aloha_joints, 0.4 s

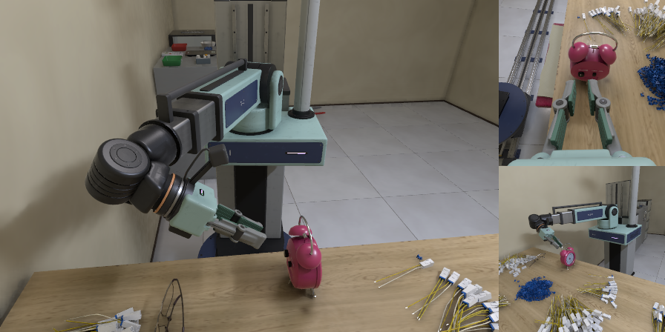R joints 18 91 66 36 54 -111 70, 564 11 107, -8 83 -55, 98 17 11, 17. Torso joints 480. Base. Camera 958 10 453, -87 -1 -49, -1 100 0
[0.322, 1.593, 0.066, 0.036, 0.948, -1.933, 1.217, 0.18, 0.480, 0.000, 0.000, 0.000]

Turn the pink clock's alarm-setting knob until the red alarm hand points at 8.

[0.350, 1.481, 0.068, 0.039, 1.066, -1.918, 1.175, 0.18, 0.480, 0.000, 0.000, 0.000]
